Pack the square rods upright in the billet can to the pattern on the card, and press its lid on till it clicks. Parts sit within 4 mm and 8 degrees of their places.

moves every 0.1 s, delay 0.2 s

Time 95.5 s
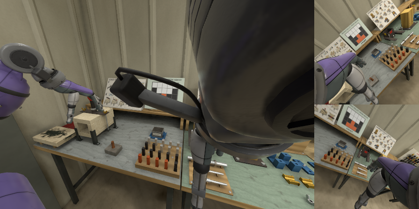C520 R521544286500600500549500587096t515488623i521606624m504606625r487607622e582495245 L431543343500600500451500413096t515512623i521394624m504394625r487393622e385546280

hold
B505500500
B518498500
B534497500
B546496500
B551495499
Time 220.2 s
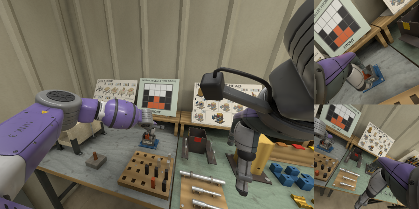C520 R540544291500600500549500587096t515488623i521606624m504606625r487607622e596502236 L493601380494599508480506402013t515472624i515433626m507457569r490460564e429528317

L517501445498501497500
L515503449498500497500m500500502r500500501
L512509460498500497500
L508516476497501497500
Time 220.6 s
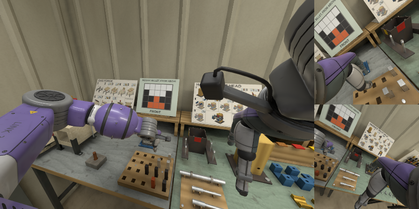C520 R540544291500600500549500587096t515488623i521606624m504606625r487607622e596502236 L499602358498600506480506402013t515472624i515433626m507457573r490460566e426528316

L504519489
L501518496t500498501i500504500
L500512500t500496500i501506500
L500507500t500495500i501506500
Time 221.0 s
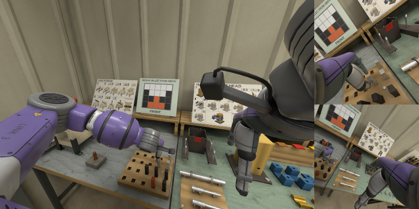C520 R540544291500600500549500587096t515488623i521606624m504606625r487607622e596502236 L502608351501600504479504402012t515472624i515434626m506457574r490460566e427530317

Lt500495500i501506500
Lt500496500i500506500
Lt500496500i500503500
Lt501491497i502511496m500500499r500500499
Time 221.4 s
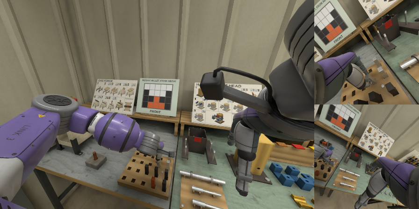C520 R540544291500600500549500587096t515488623i521606624m504606625r487607622e596502236 L502610351501600504479504402004t515468625i516440626m506457574r490460566e427531317

L500498500t502480492i504520491m500500497r500500497
L500490500t503472488i505528486
L500480500i504526487m500500497r500500497
L500469500i504527487m500500497r500500497e493490496
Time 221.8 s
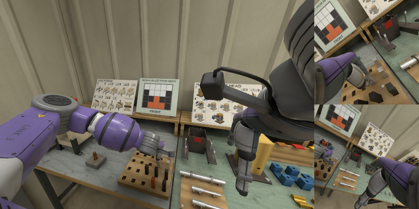C520 R540544291500600500549500587096t515488623i521606624m504606625r487607622e596502236 L502609351501600504479504402002t515466624i517442625m506457572r490460564e427530317

L499461502m500500497
L498461512t504472488m500500497r500500497
L496465525501499501500
L494477539t505472488m500500497r500499497
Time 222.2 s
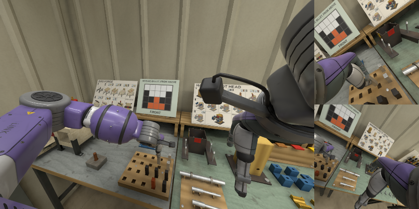C520 R540545291500600500549500587096t515488623i521606624m504606625r487607622e596503236 L501596353501600504479504402002t514466624i516443625m506457569r490460560e424527315

L492490547
L491499551500500501500m500500497r500499498
L491500552501500501500e513506506
L491500552501500501500m500499498r500499499
